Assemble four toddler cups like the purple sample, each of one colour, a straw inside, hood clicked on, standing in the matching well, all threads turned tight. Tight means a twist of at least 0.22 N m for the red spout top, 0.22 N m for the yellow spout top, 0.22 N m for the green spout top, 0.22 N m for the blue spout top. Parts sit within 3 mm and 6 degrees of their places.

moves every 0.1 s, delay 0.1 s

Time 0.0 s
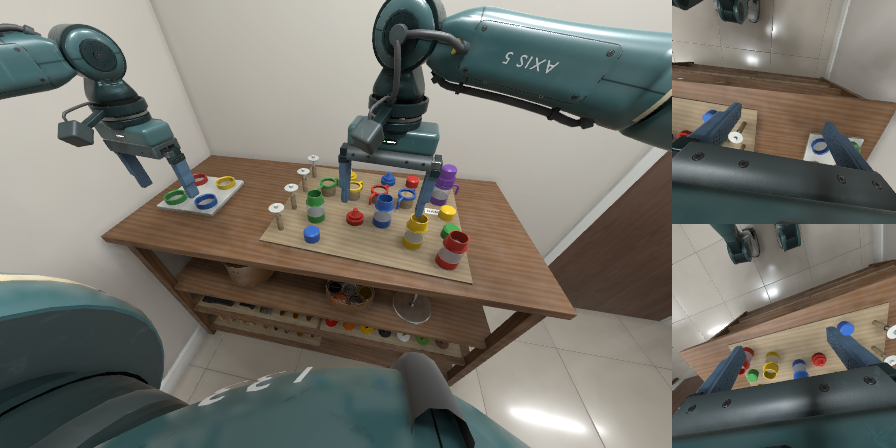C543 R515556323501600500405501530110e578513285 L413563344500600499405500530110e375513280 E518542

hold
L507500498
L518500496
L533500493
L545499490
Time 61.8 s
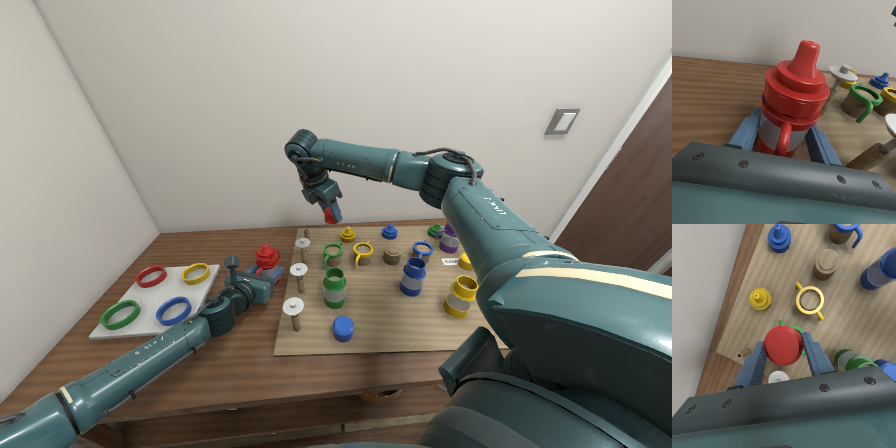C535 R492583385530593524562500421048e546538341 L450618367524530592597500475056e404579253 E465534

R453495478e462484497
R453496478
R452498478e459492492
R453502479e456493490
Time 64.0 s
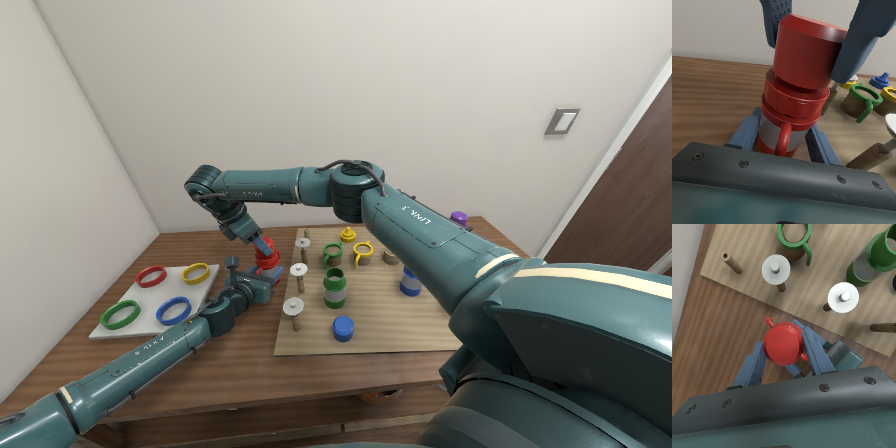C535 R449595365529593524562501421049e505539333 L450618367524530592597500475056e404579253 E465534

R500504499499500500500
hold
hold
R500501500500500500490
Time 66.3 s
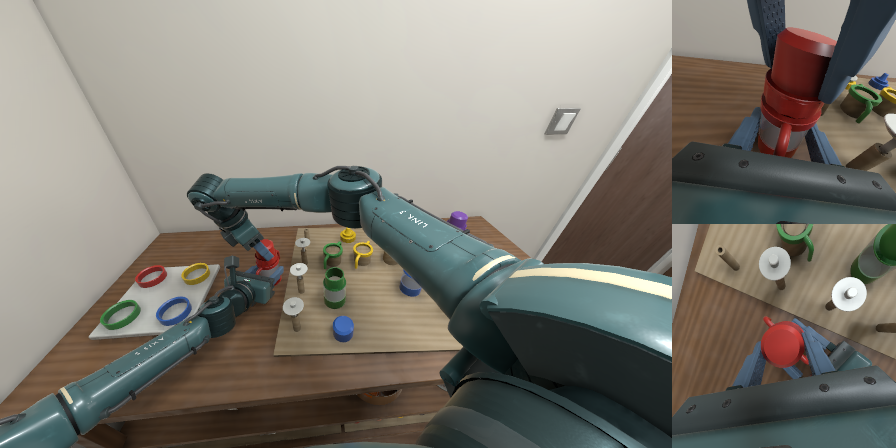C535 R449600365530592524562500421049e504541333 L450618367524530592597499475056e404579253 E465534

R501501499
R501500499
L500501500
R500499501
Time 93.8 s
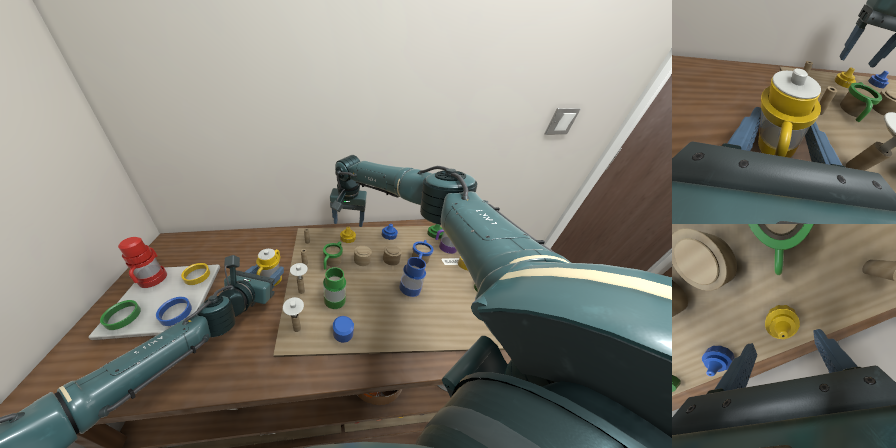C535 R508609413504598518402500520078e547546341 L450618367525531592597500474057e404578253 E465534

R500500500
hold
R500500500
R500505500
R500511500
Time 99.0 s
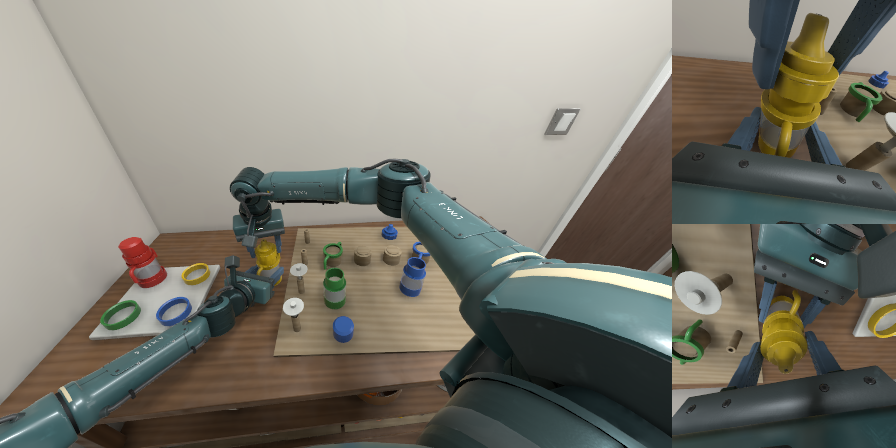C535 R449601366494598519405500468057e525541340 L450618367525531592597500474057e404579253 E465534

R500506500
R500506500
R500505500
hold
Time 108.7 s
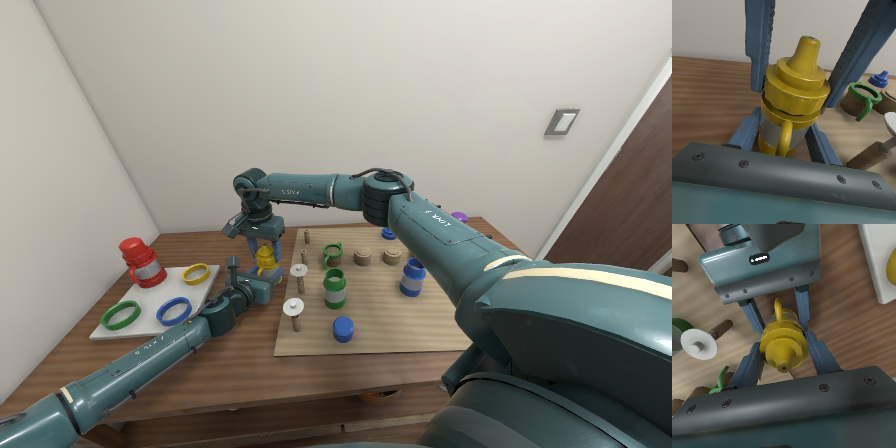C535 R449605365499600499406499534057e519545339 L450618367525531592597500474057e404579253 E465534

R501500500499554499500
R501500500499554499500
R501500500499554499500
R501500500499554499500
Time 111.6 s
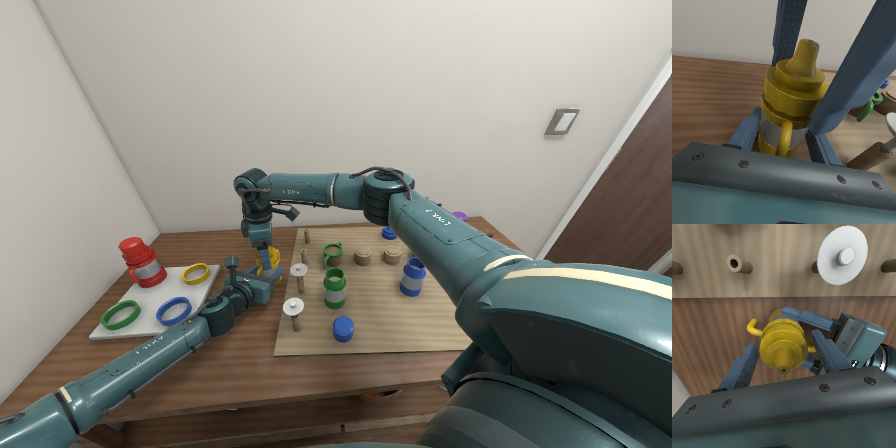C535 R449605366499600499525500403073e519544339 L450618367524531592597500474057e404579253 E465534

R501491500
R504482500500499500500
R516473501500497500500
R529468502500495500500
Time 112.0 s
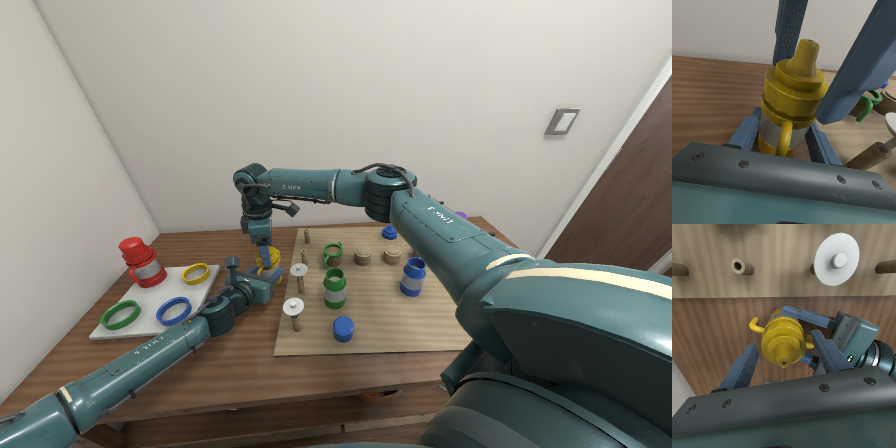C535 R450601366499600499525500403073e520542339 L450618367525531592597500474057e404579253 E465534

R541472504500493500500
R547480505500492500500
R550488505500491499500
R551492504500490499500
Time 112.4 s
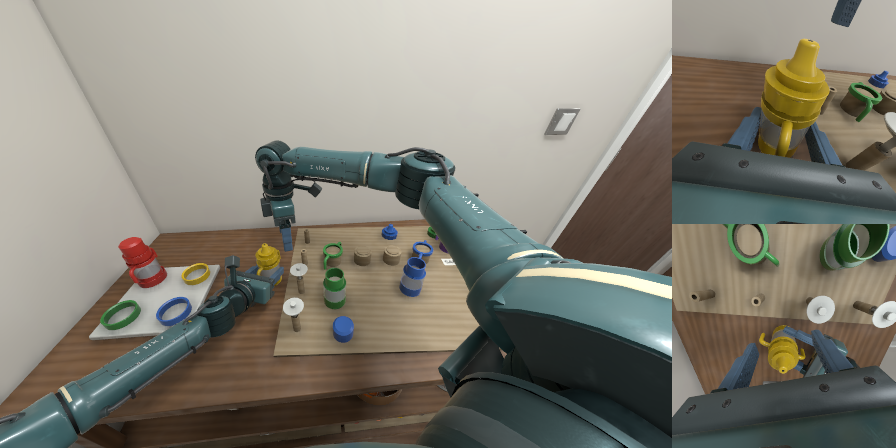C535 R466590367499600500535500406073e537537341 L450618367525531592597500474057e404579253 E465534

R552495504500491500500
R553497505500491500500
R553499505500491499500
R552501505500491499500
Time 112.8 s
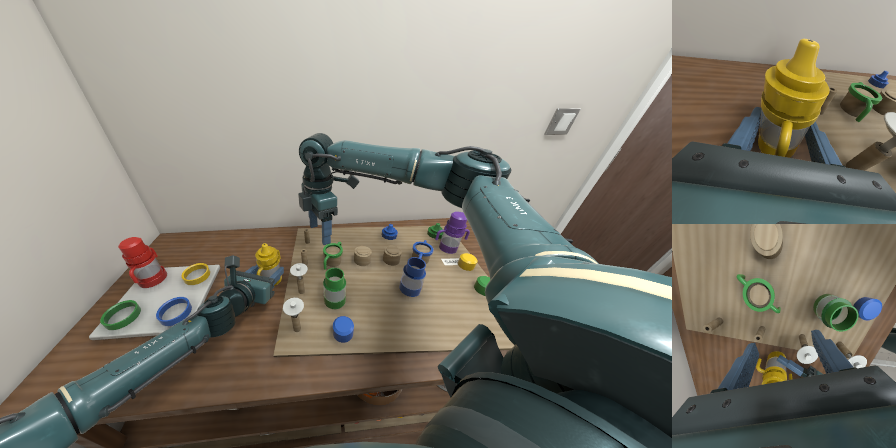C535 R489587369499600500548500412073e558537339 L450618367525531592597500474057e404579253 E465534

R552502505499491499500
R552503504499491500500
R552503504500491500500
R552504505501491499500
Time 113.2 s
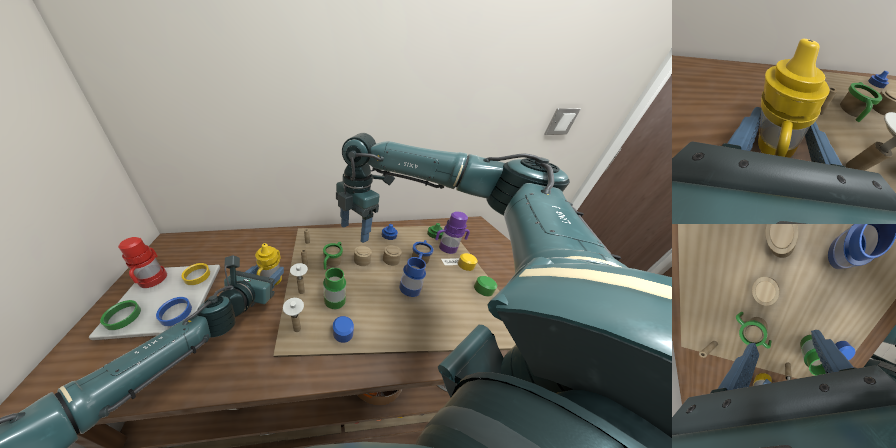C535 R512588371500600499559500419073e576538333 L450618367525531592597500474057e404579253 E465534

R552505505500491499500
R551506504500491500500
R552506504500491500500
R552506505500490499500
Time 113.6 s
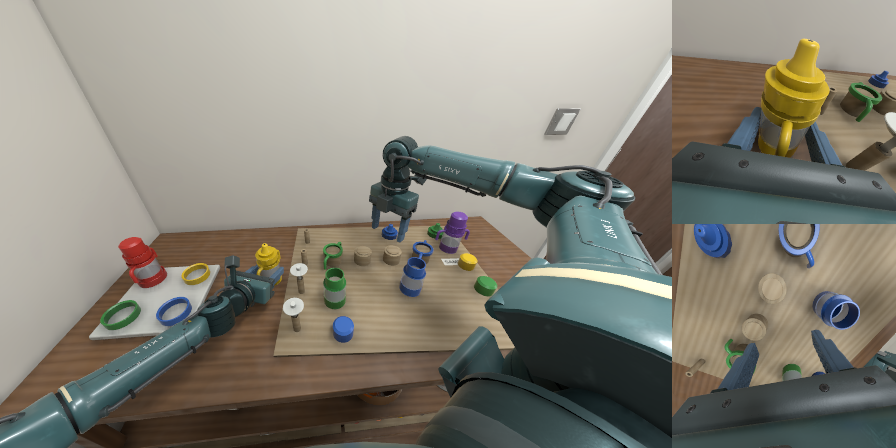C535 R534590372500600500570500428073e590540323 L450618367525531592597500474057e404579253 E465534

R552507505500490499500
R552508504500491500500
R552509504500491500500
R551510505500491499500
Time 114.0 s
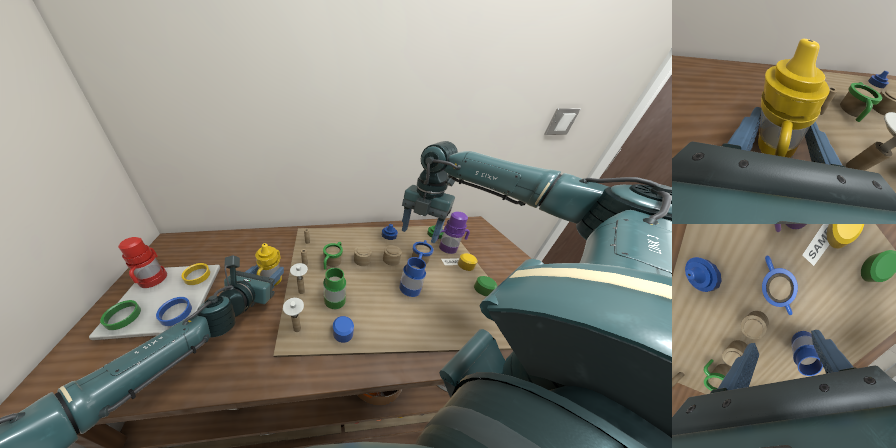C535 R557593374500600500579500439073e600541313 L450618367525531592597500474057e404579253 E465534

R550512504500491499500
R550514504501491500500
R550517504501491500500e508503488
R548520504500492499500e505504492 Le499501501
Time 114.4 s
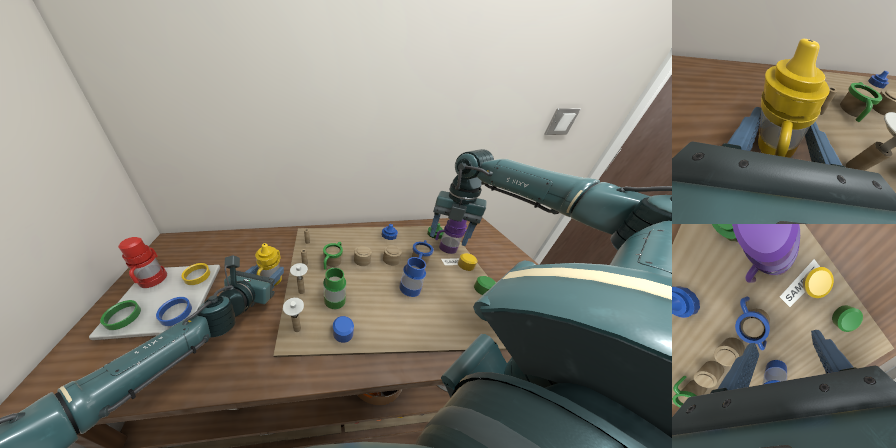C535 R579598376500600500587500450073e605541306 L450618367525531592597500474057e404579253 E465534

R541524504500493499500
R532527503501494500500
R520524502500496500500
R509516501
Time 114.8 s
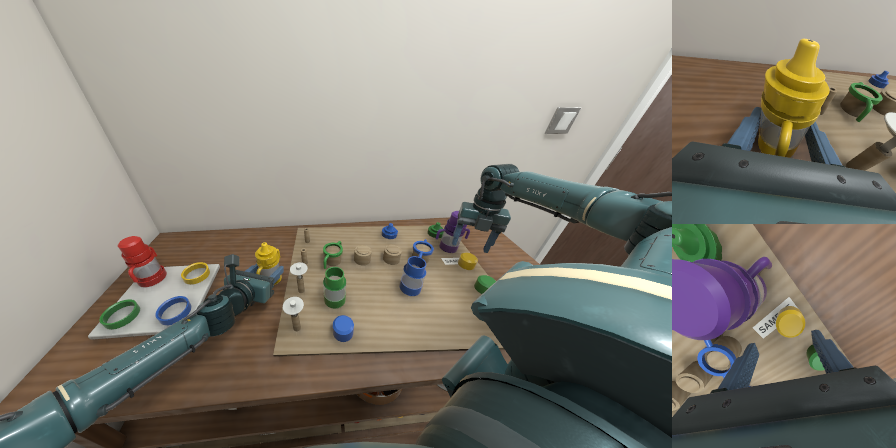C535 R597608378500600500592500460073e607541304 L450617367525531592597500474057e404578253 E465534

R502508500
R500502500
hold
hold
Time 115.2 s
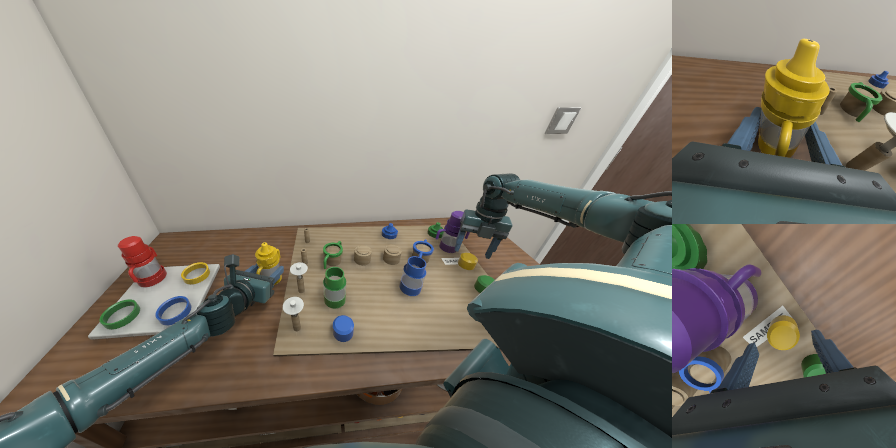C535 R599612378500600500592500461073e606541305 L450617367525531592597500474057e404578253 E465534

R500500500
R500501500
R500506500
R500511500
R500517500
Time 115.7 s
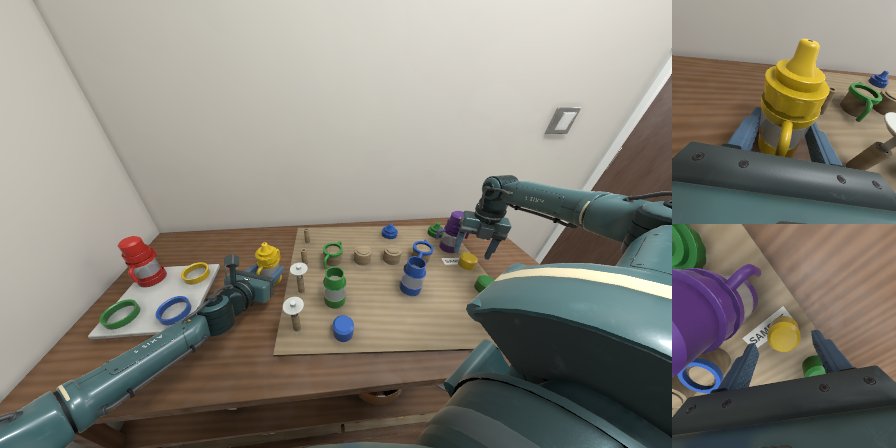C535 R599614378500600500592500461073e606541305 L450617367525531592597500474057e404578253 E465534

R500520500501500500500
R499516500
R499511500
R500505501
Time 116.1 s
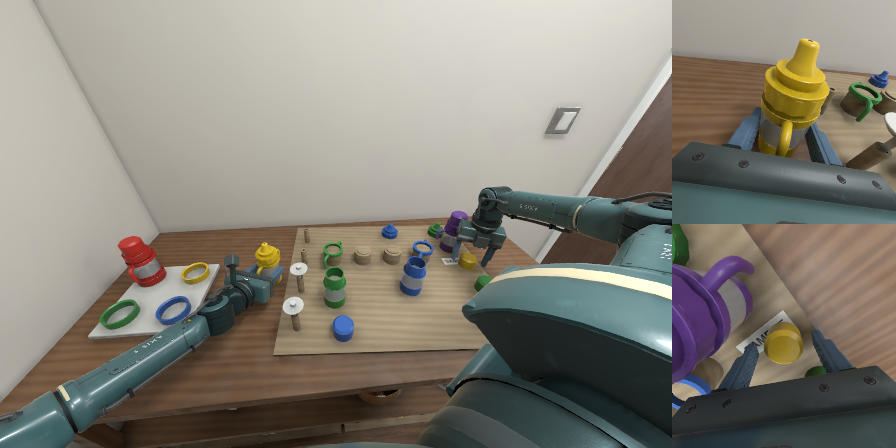C535 R599621378500600500592500461073e605542307 L450617367525531592597500474057e404578253 E465534

R501502500
hold
hold
R500500500500500500472
hold
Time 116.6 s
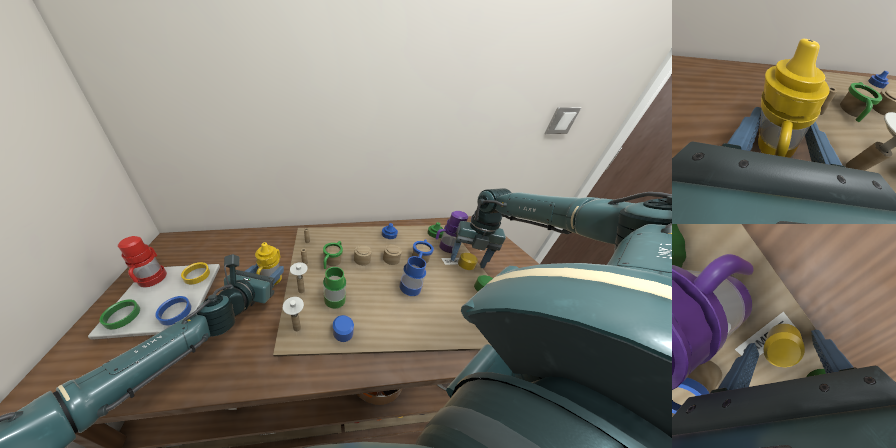C535 R599622378500600500592500461073e605542307 L450617367525531592597500474057e404578253 E465534

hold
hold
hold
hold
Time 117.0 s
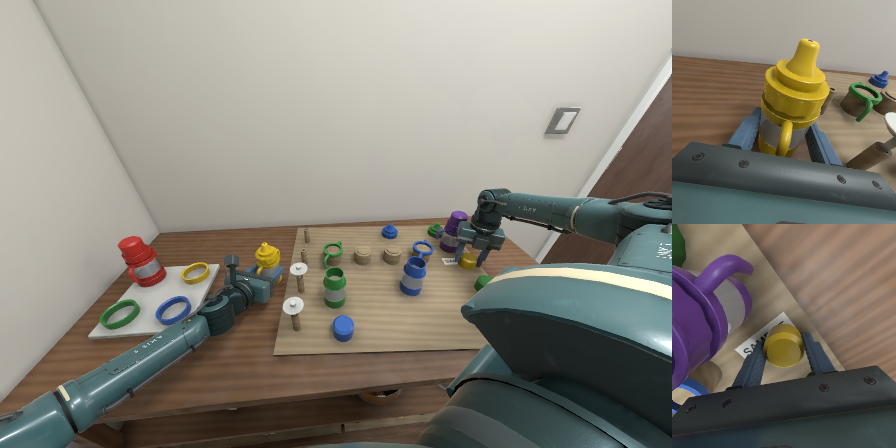C535 R599622378500600500592500461049e605542307 L450617367525531592597500474057e404578253 E465534

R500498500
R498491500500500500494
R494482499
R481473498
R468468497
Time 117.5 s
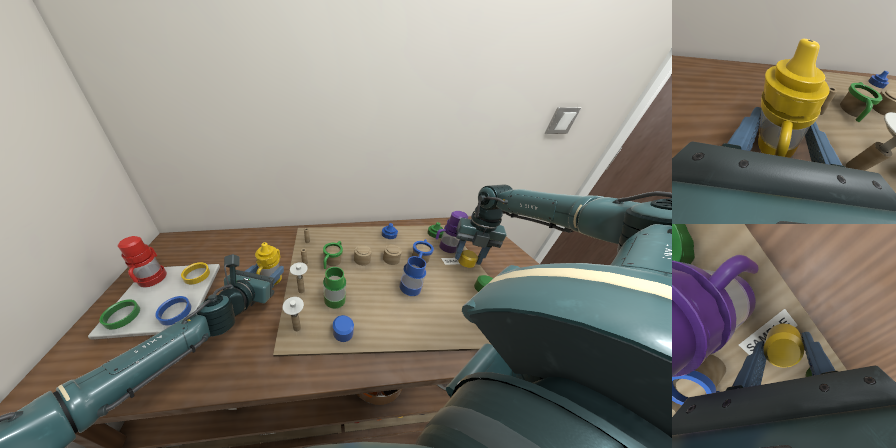C535 R598618378500600501592500461048e605542306 L450617367525531592597500474057e404578253 E465534

R458470497
R454474496
R451479496499499501500
R450481496
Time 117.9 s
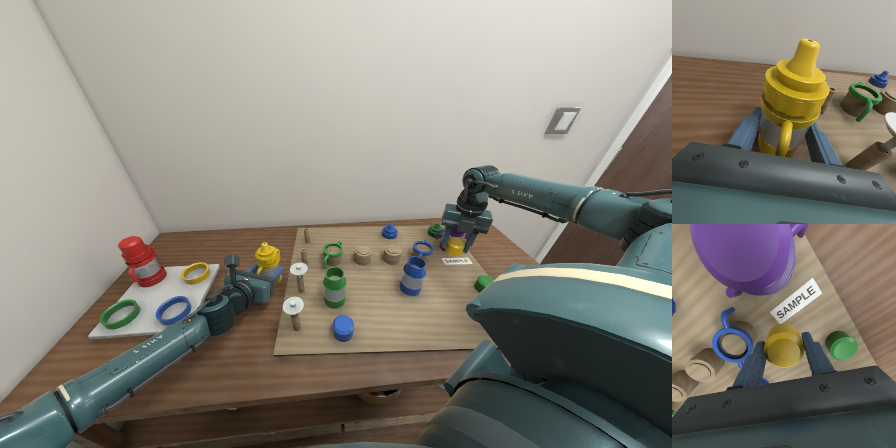C535 R582605376501600501592500461048e606541306 L450617367525531592597500474057e404578253 E465534

R449483496
R449484496
R449485496e484497520
R448486496e481494521 Le501499499
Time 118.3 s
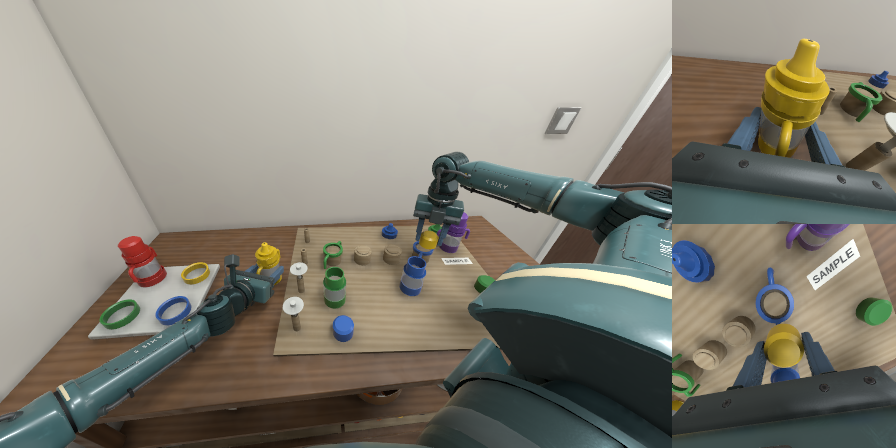C535 R560598375500600500593500462047e601541312 L450617367525531592597500474057e404578253 E465534

R448487495
R449486496
R448488495
R448489496
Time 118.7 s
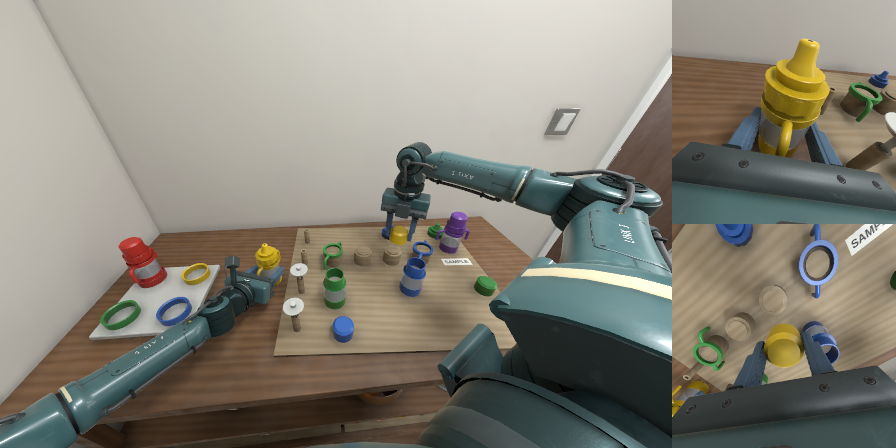C535 R537592373500600500593500462047e592540322 L450618367525531592597500474057e404579253 E465534

R448489496500499500500
R448489495e464492522
R447490495e462491520
R448491496e460492518
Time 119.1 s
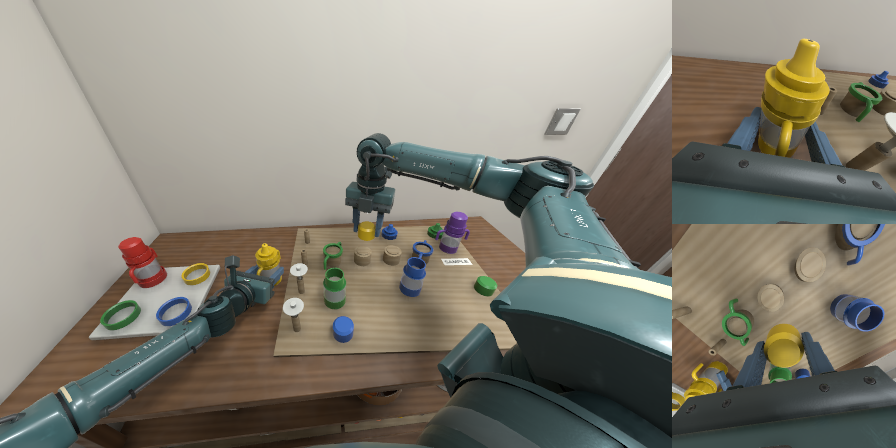C535 R514588371501600500593499463047e578538332 L450618367525531592597500474057e404579253 E465534

R448491496
R447491495
R447493495
R448495495
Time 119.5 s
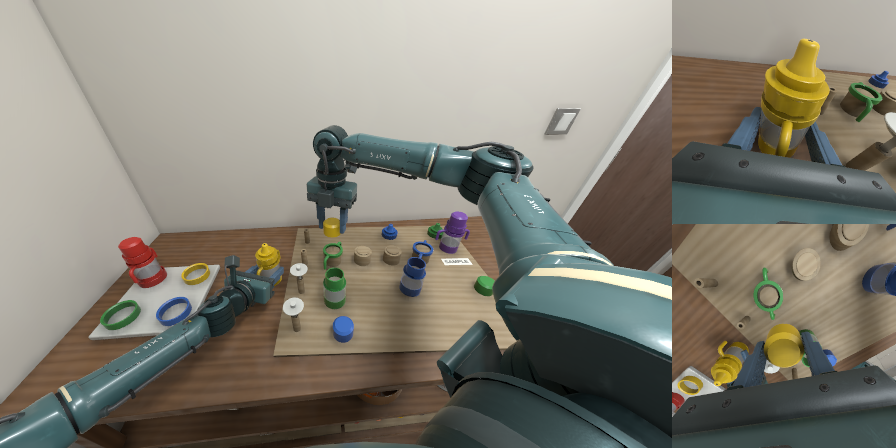C535 R491583369501600500593499463047e559534339 L450618367525531592597500474057e404579253 E465534

R447497495500499501500
R447499495
R448504496
R450510496
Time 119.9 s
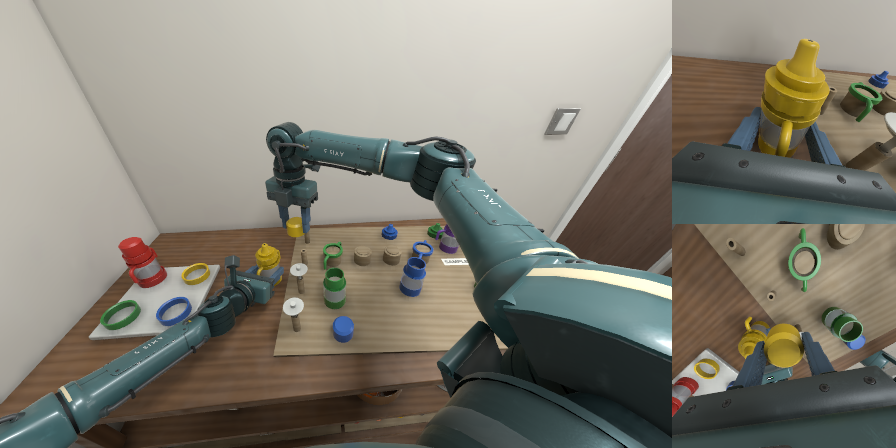C535 R468582367500600500593500464047e538533341 L450618367525531592597500474057e404579253 E465534

R459520497
R470527498
R484526499
R495518500
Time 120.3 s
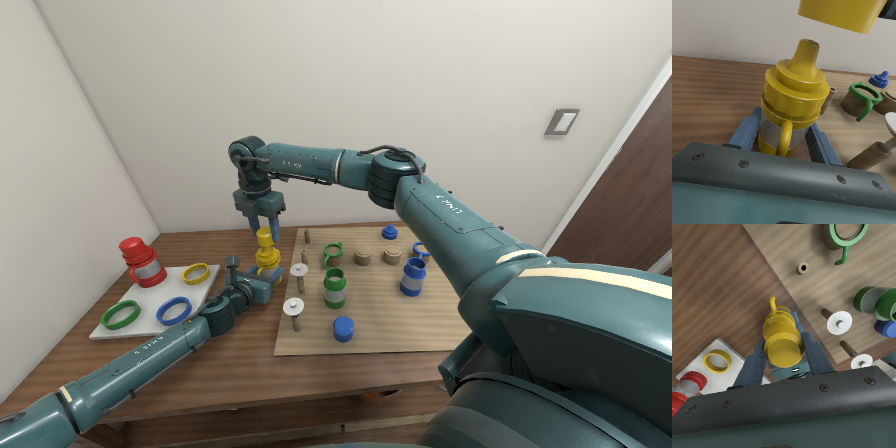C535 R450590366500600500593500464047e520537339 L450618367525531592597500474057e404579253 E465534

R501509500
hold
hold
hold
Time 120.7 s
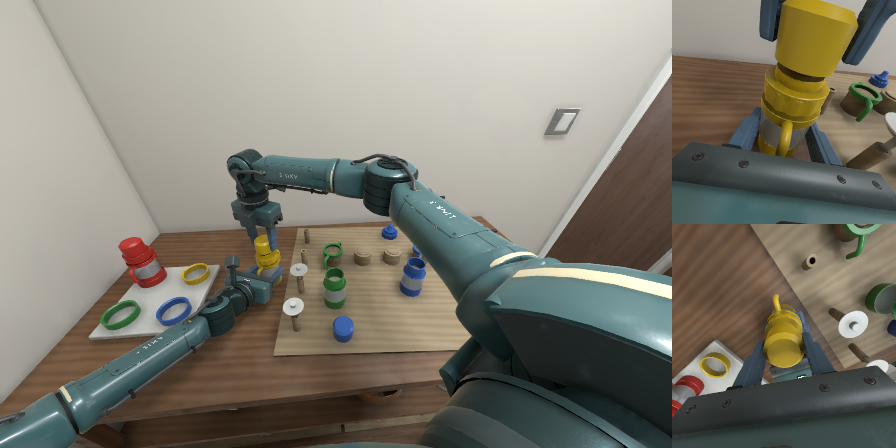C535 R449595366500600500593500464048e519539339 L450618367525531592597500474057e404579253 E465534

R500500500
R499502501
R499503500
R500504500
R500504500
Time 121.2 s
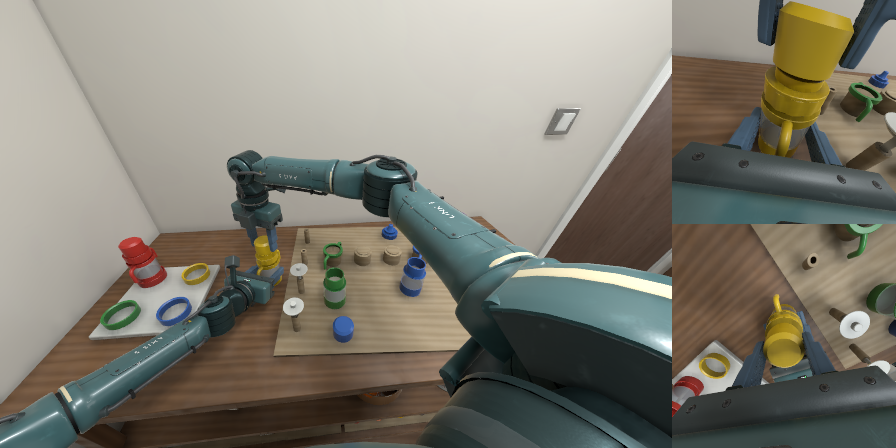C535 R449595366500600500593500464049e519539339 L450618367525531592597500474057e404579253 E465534

R500505500
R500505500
R500505500
R500504500
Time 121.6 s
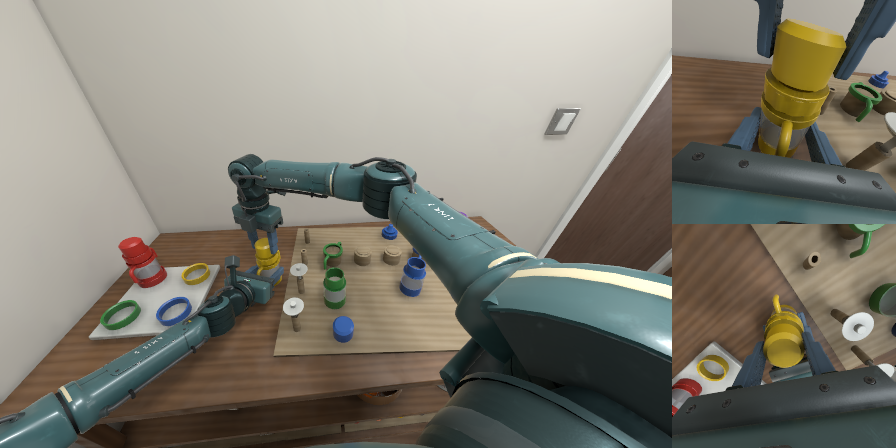C535 R449598366500600500593500464049e519540339 L450618367525531592597500474057e404579253 E465534

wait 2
R500502500500500500490
hold
R500504500
R500506500
R500509500
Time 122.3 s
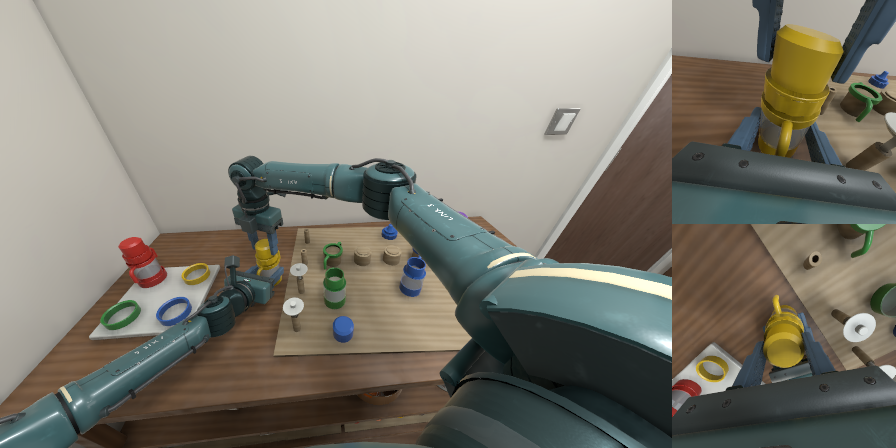C535 R449598366500600501593500464049e519541339 L450618367525531592597500474057e404579253 E465534

R501511500
R501513501
R500515501
R501517501
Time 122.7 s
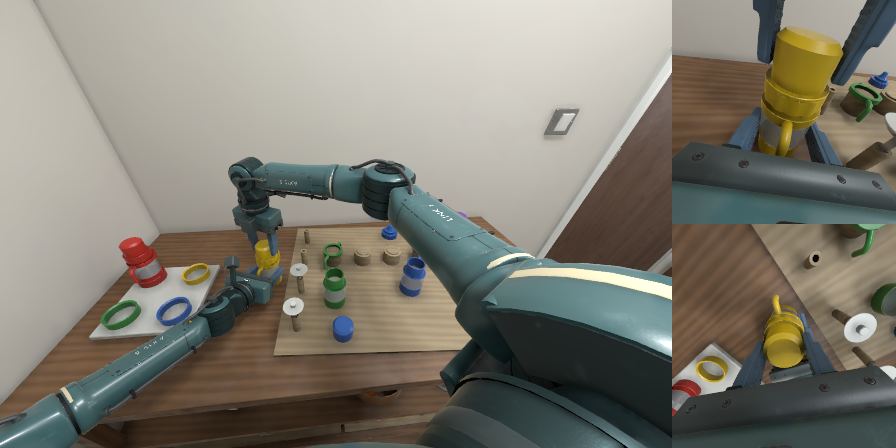C535 R449599366500600501593501464049e519541339 L450618367525531592597500474057e404579253 E465534

R500516501
R500516500
R500516500
R500518500
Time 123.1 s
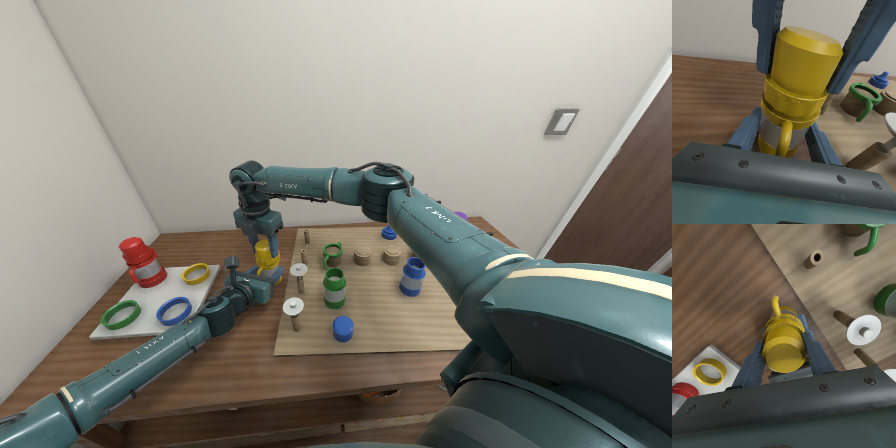C535 R449601366500600501593500464049e518542339 L450618367524531592597500474057e404579253 E465534

R500501501 L500501501500500500500
hold
hold
L499501500
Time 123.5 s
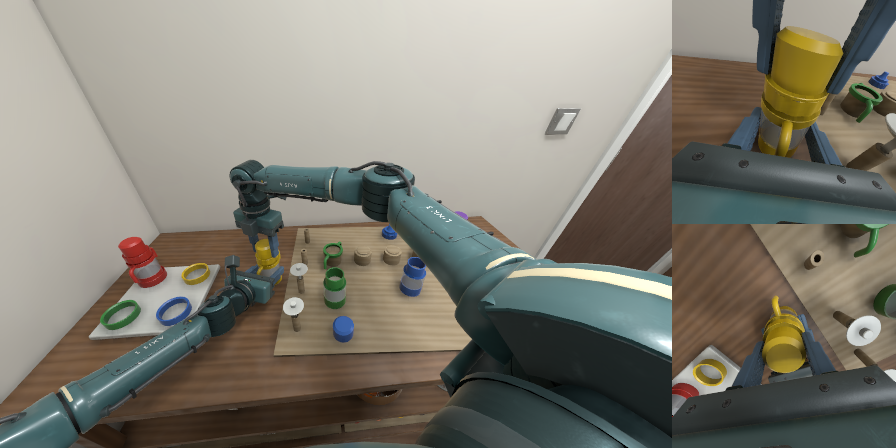C535 R449601366500600500593500464049e519542339 L450618367525531592597500474057e405579253 E465534

hold
hold
R500501499500500500523
R500500499
hold
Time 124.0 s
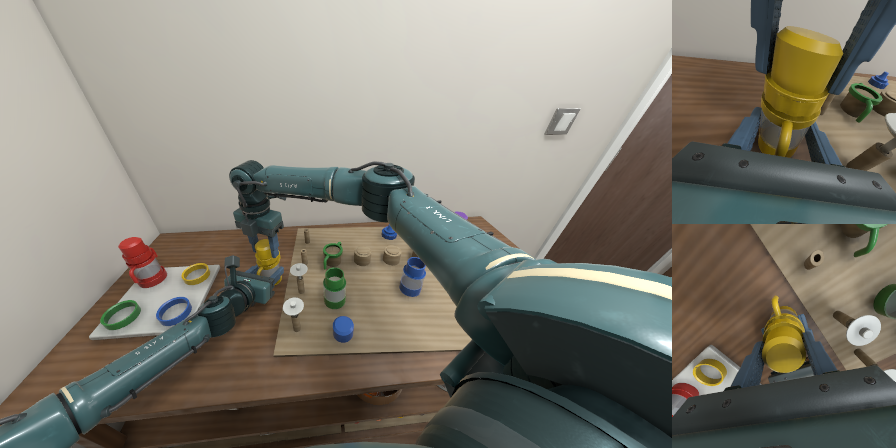C535 R449601366500600501593500464056e518542339 L450618367525531592597500474057e405579253 E465534

R500498501
R500491501
R502482500500499500500
R508470499500497500500
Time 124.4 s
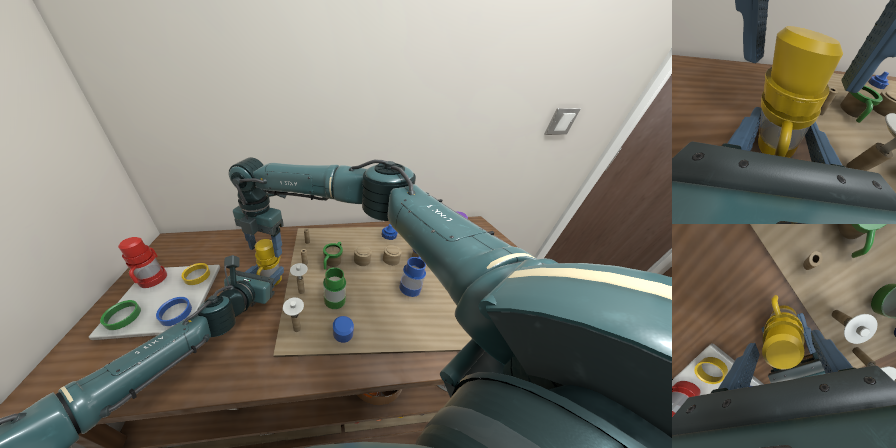C535 R449598366500600501593500464072e519541339 L450618367525531592597500474057e405579253 E465534

R516461498499494500500 L499500500
R529463497499490500500 L497493500
R540473496500486500500 L493485500
R546486495500484500500 L480478500
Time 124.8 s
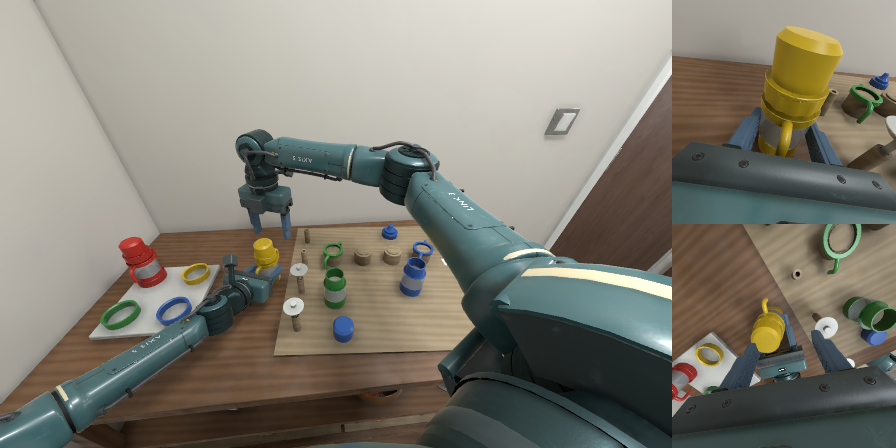C535 R459583365500600500597500475072e527535340 L449616367524531592597500475057e404578253 E465534

R548496495500483500500 L465477500
R549502495500483499500 L454481500500501500500
R548505495500483499500 L453486500
R549507495499483500500 L451490500
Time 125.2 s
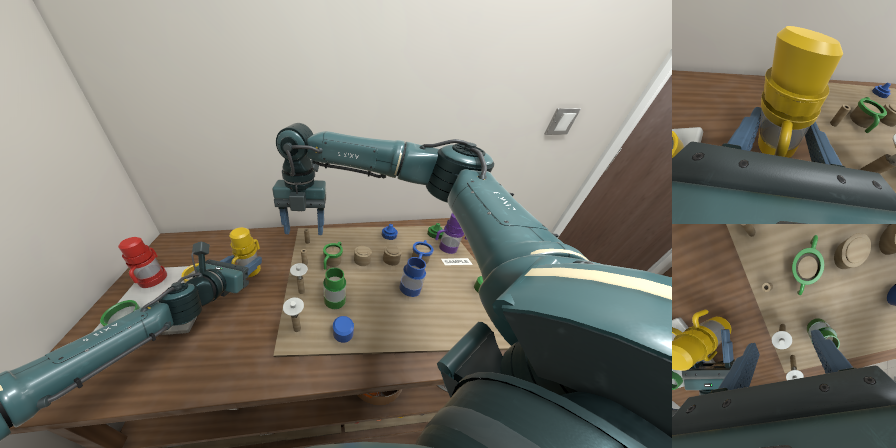C535 R480582362500600501600500500072e548534341 L433608367525531592596500474057e395568251 E465534

R549507495499483500500 L452492500
R549507495500483499500 L450493500
R549506495500483499500 L451494500
R549506495499483499500 L453497499
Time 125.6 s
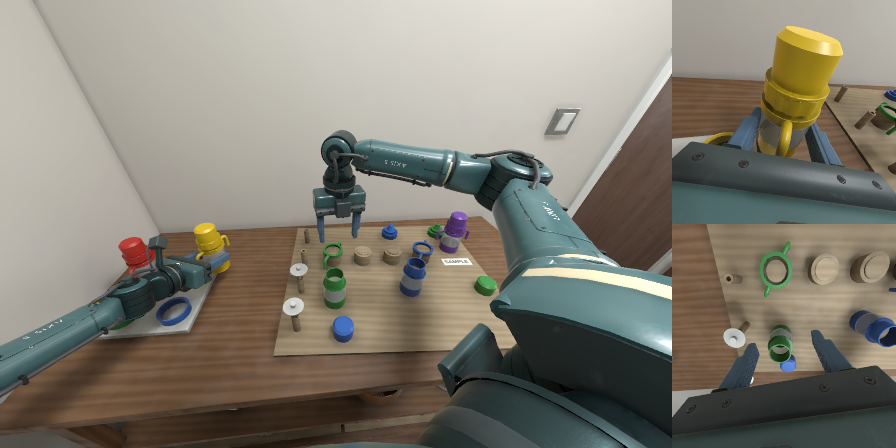C535 R501585360500600501597500526072e569537336 L412605367525531592596500474057e389563247 E465534

R549507495500483500500 L459501499
R549508495500483500500 L470504500
R549508495500483499500 L485507500
R549510495500482499500 L494505500
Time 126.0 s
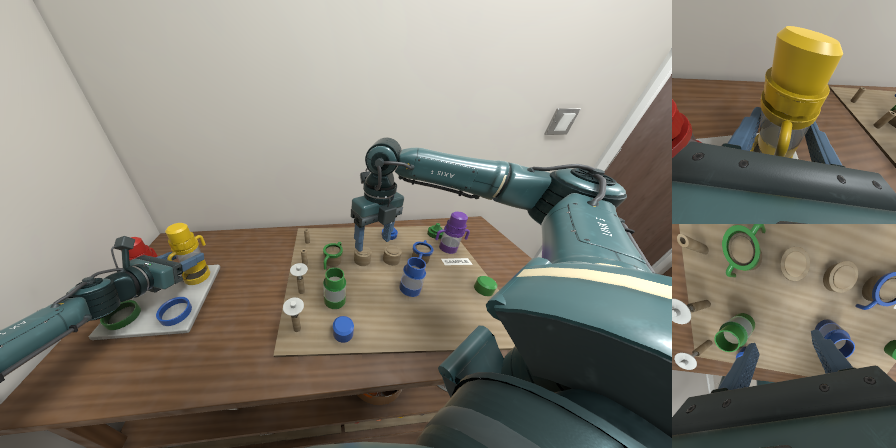C535 R522588358500600500587500550072e587539326 L396605367525531592596500474057e388562246 E465534

R548511495500483500500
R546512495499484500500
R540514496499486499500
R527514497500490499500 L500500501500501500500
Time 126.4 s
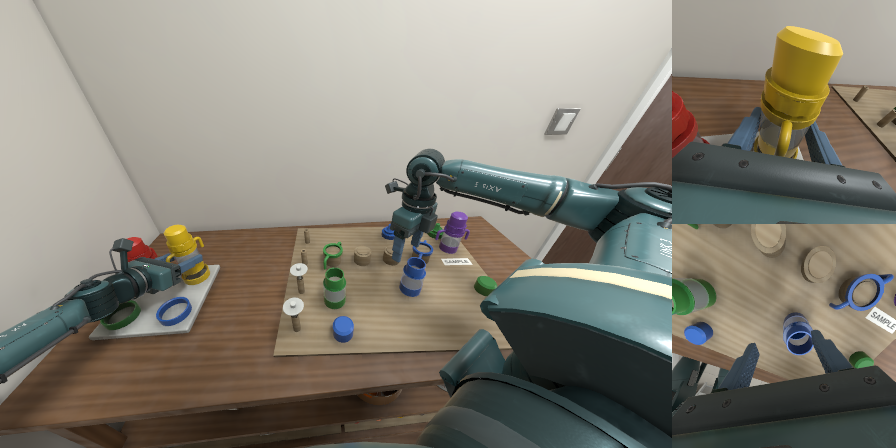C535 R542593355500600500572500570072e601541312 L395606367525531592596500474057e389563247 E465534

R515512499500494500500
R506506500
hold
hold
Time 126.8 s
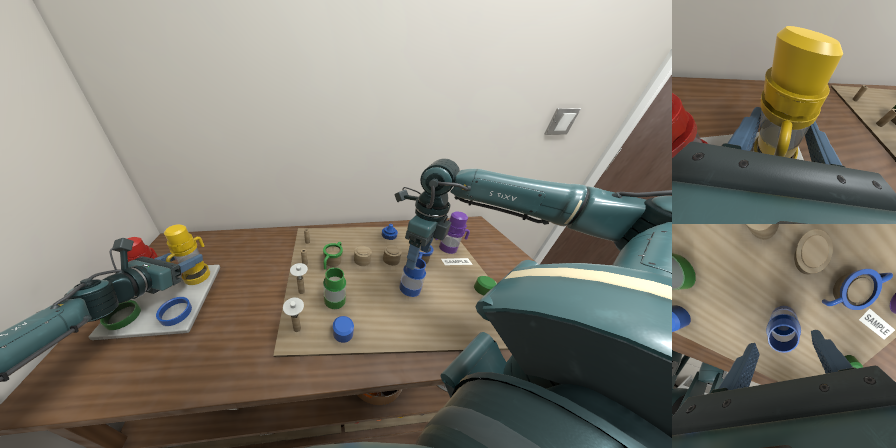C535 R548597355500600500566500575072e605541306 L395606367526531591596500473057e389563247 E465534

R500500499500500500492 L500500499
R500502499 L500501499
R500504498501500499500 L500503498
R500505498 L501505499
R500505499 L500505499
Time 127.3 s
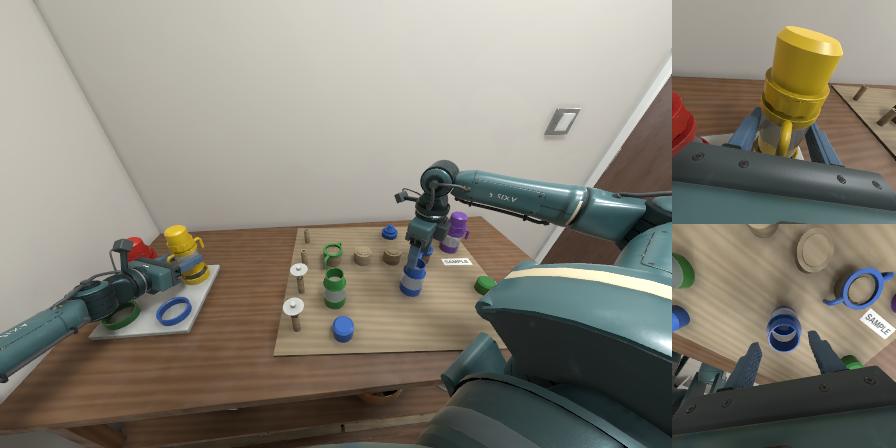C535 R548597354501600500566500575064e605541306 L395607367526531591596500473057e389564247 E465534

R500505501 L500505500
R500505501 L500505500
R500505500 L501504500
R500506500 L500502500
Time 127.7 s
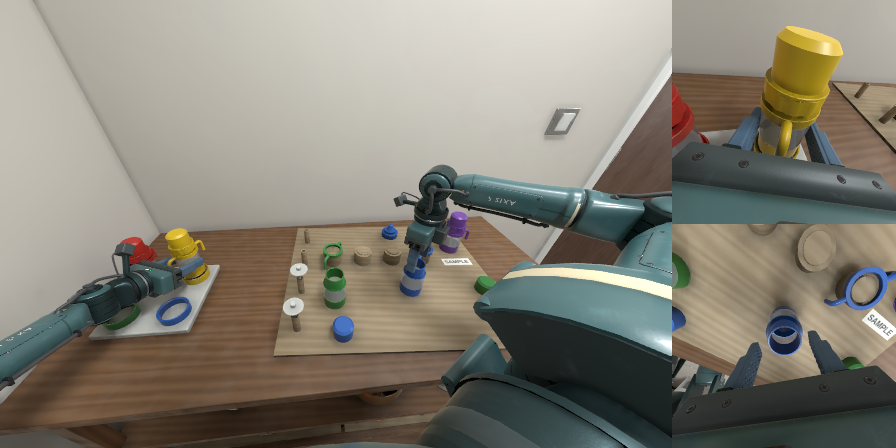C535 R548600354501600500566499575064e605541306 L396609367526531591596500473057e390566247 E465534

R500506500 L500502500
R500506500 L500503500
R500506500 L500504500
R500505500 L500505499
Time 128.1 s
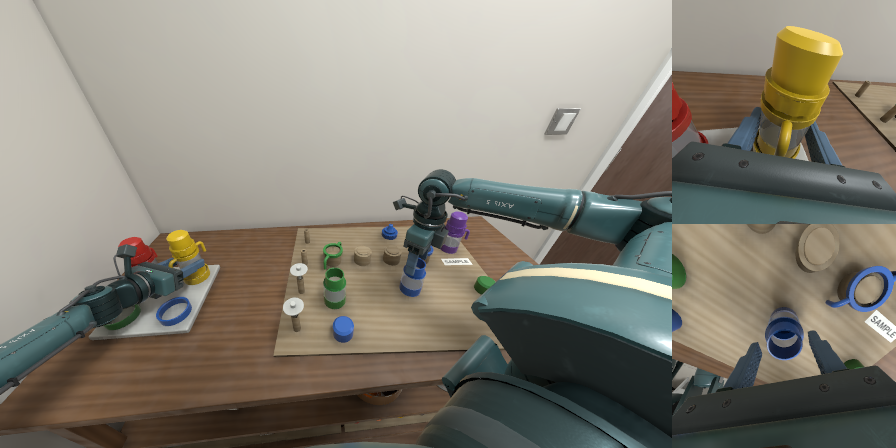C535 R548602354501600500566499575064e605541306 L396611367526531591596500473057e391567247 E465534

R500505500 L500505500
R500505500 L500505500
R500505500 L500505500
R500505500 L500505500
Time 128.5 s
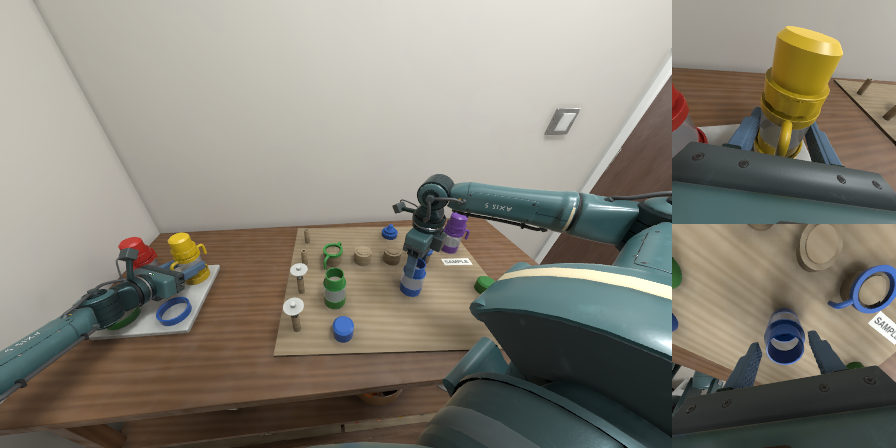C535 R548605354501600500566499575064e605541307 L396613367526531591596500473057e392568247 E465534

L500505500
L500504499
L500503499
hold
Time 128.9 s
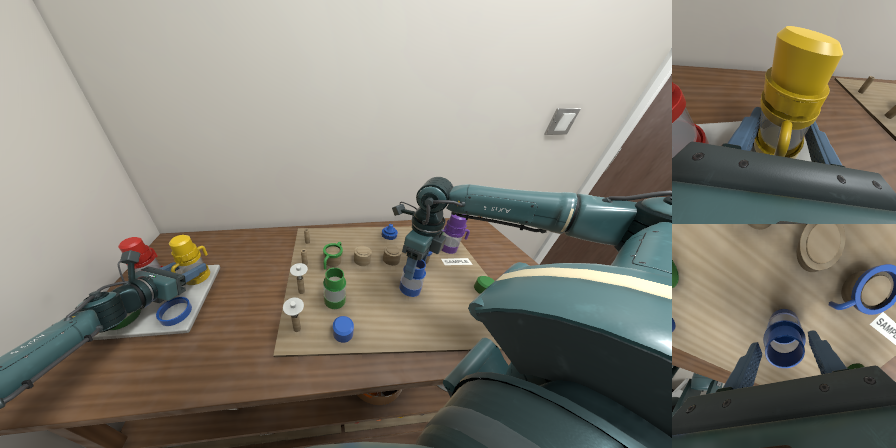C535 R548606354501600500566499575064e605541307 L396614367526531592596500473057e393570248 E465534

hold
R500500500500500500460 L500502500500500500531
R500500500500500500460
R500500500500500500460 L500500500
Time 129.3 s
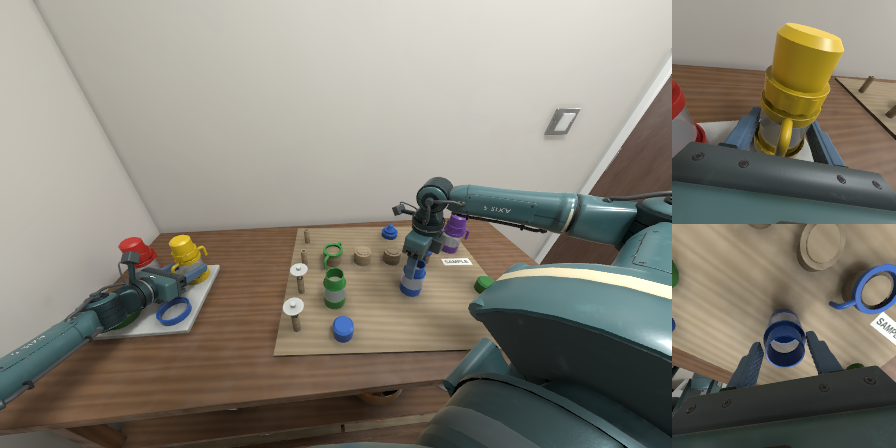C535 R548606354501600500566499575054e605541307 L396615367526531592596500473066e393570248 E465534

R500500500500500500460
R500500500500500500490
R500498500500500500490 L499499499
R499490500499500501490 L498495492
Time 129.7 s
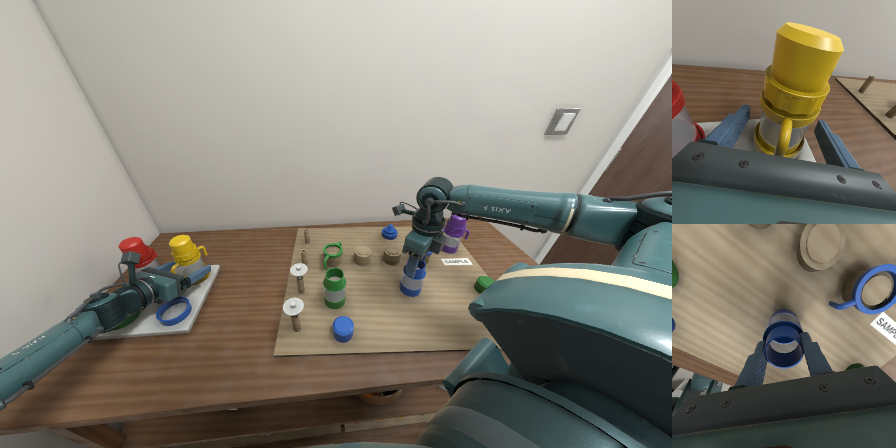C535 R548606354501600500566499575045e605541307 L396615367526531592596500473088e393570248 E465534

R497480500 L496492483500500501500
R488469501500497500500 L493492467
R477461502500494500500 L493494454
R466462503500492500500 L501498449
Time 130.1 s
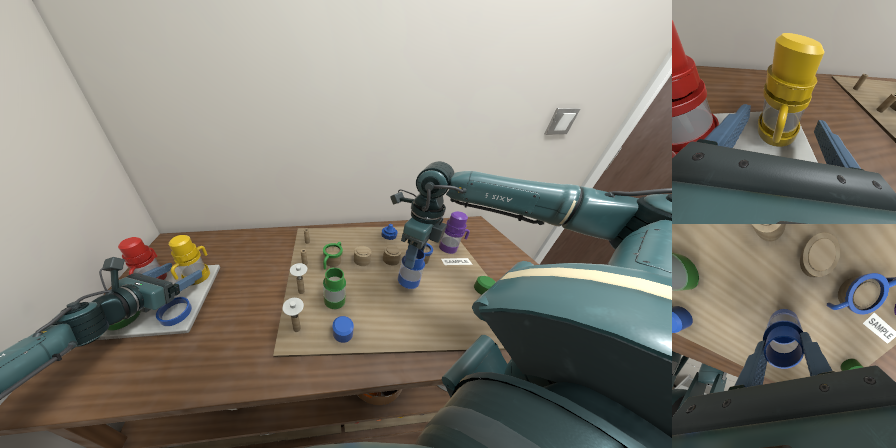C535 R545596355500600500564500577044e604541308 L393612356525531592596501473088e385568239 E465534

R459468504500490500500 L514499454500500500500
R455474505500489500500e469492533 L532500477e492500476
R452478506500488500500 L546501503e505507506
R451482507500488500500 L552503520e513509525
